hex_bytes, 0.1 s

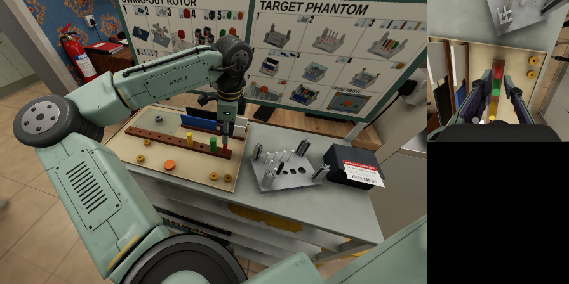R 41 379 383, 0 100 0, -18 0 -98, 24. Base. Head -23 47. Camera 1347, 0 73 68, 100 0 0

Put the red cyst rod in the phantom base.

801800872800800800CBC800800800800800
